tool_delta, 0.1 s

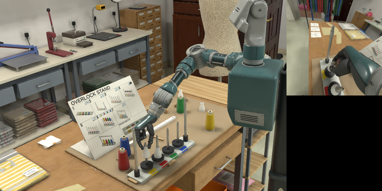R -36 798 1279, 6 91 -42, -98 -3 -22, 5, tips 16 33 124, 16 60 125, 7 45 62, -10 42 56, -22 42 51. Base. Camera 941, -2 40 92, 100 6 0

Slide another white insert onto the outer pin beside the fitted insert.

R486499528500500500495t502513496i502488496m500500500r500500500l500500500 B500500500
